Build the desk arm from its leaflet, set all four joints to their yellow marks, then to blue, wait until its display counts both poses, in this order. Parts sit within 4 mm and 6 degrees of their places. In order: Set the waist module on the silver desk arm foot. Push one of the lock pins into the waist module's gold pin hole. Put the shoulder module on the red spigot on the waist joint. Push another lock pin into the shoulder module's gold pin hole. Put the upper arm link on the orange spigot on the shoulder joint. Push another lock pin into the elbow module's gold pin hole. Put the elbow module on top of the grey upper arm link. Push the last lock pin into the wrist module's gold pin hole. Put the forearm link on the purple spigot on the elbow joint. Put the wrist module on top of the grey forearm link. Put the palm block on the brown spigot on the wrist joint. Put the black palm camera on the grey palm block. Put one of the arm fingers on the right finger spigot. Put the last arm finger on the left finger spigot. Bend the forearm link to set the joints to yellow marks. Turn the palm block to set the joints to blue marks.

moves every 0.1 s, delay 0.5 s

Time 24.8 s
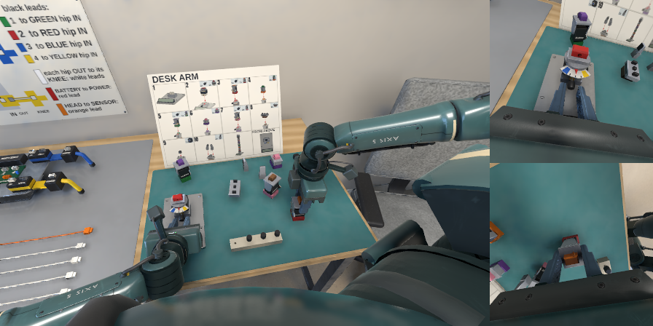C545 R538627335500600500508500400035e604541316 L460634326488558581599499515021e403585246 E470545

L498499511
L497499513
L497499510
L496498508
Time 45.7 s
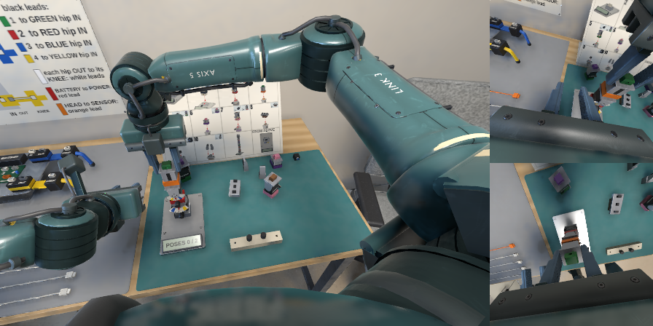C545 R457595336500600499598501518035e532531338 L437599327485557580598500518030e387532250 E470545

R500512501
R501505501
R500499501
R500498501
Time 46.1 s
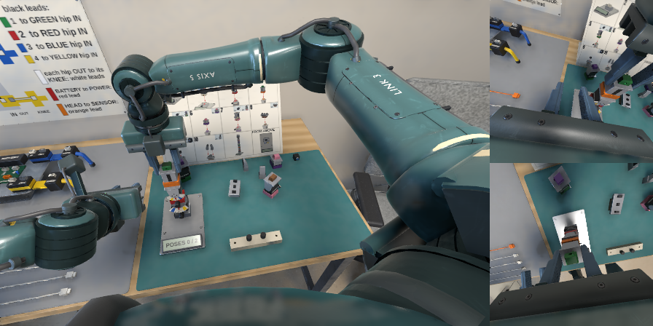C545 R457596336499600500598501518035e532532338 L437598327485557581598500518030e387532250 E470545

hold
hold
hold
R500500500
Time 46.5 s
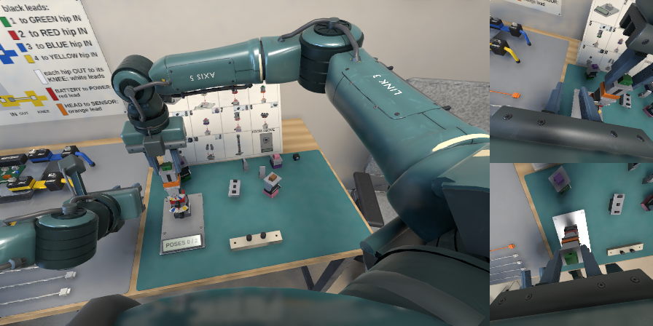C545 R457596336499600500598501518035e532531338 L437599327485557580598500518030e387532250 E470545

hold
hold
hold
R500500500500500500515
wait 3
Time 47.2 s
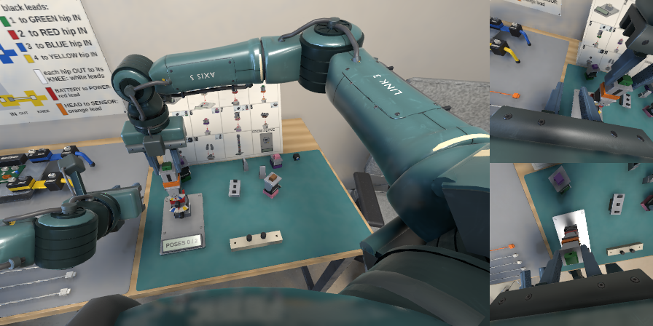C545 R457596336499600499598501518035e532532338 L437599327485557580598500518030e387532250 E470545

hold
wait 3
R500499500 L500500499
R500491500 L503501490495496499500
R500480500 L507503479489491498494
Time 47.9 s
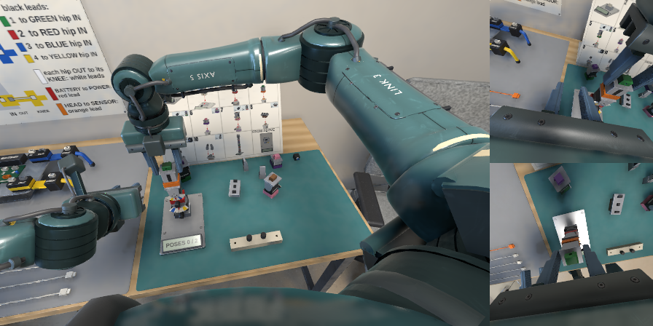C545 R457596336499600499598501518046e532531338 L437599327485557580598500518030e387532250 E470545

R500477502500503500500 L518505473482484495500e517492520
R499481506500507500504 L531507470476478491500e528494531
R497494518500515500500 L542508475473476488500e535502535
R494507530500525500500 L548509481473476486500e536511533
R492518538500532500500 L552510488475475483500e536518529
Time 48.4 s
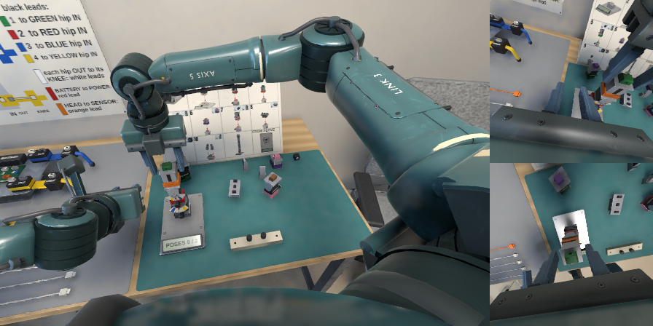C545 R457594336500600499598501518050e532531338 L438599325484560578598500521030e387532250 E470545

R492523541501535501500 L554510493477475480500e531524523
R492528540501537501500 L555511497479475477500e527528517
R492530539501537500500 L554512500481476476500
R493535535501537500500 L554514503483476474500
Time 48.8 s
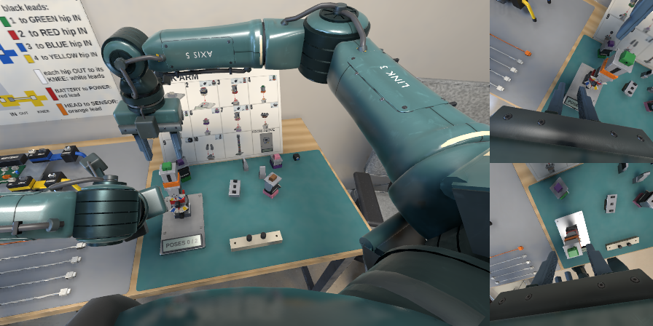C545 R456587340499600500600501506054e532527337 L450601314474584548588499548024e398530262 E470545

R493536531501537501500 L553515506486475473500
R496534521501530501500 L550521508490475472500
R498529510501520501500 L544526510493476472500
R499519504501510500500 L530528508495480476500
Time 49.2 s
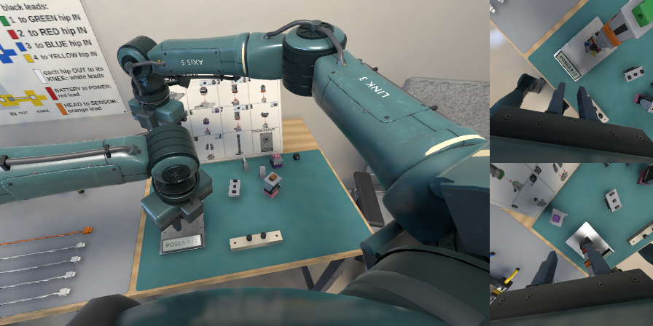C545 R453596357500600500590500456054e525533336 L473605310491599508563500578024e412539272 E470545

R499507502501503500500 L515526505498486483500e496531484
L506518502500493491500
hold
R500501500500500500500
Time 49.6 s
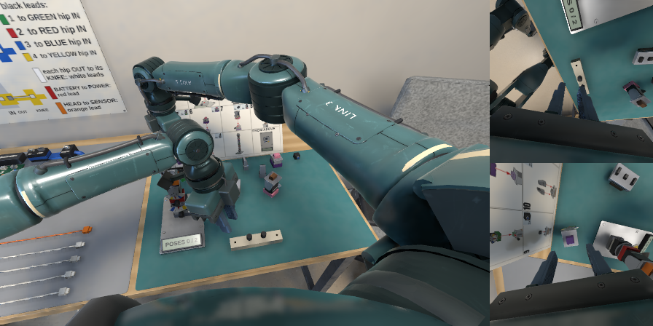C545 R450611369500600499555499417054e513543331 L496611313532594490530500595024e419556273 E470545

R500500500
R500500499 L499501500
R502508499500497500500 L499509501501499500500
R504519498500494500500 L499520502
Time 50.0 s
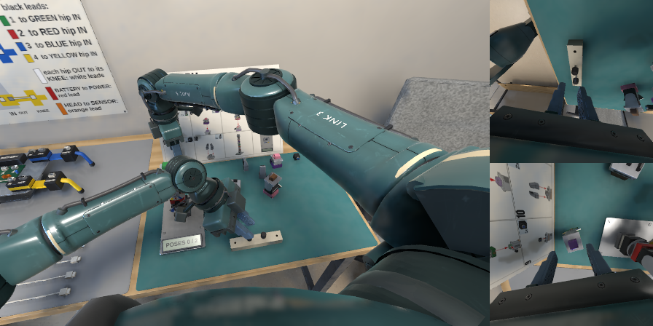C545 R450616370500600500547500412054e511546330 L505623315557582495508501600024e419571268 E470545

R504525498500494500500 L499524502
R502524500 L500521500
R500517500 L500513500
hold
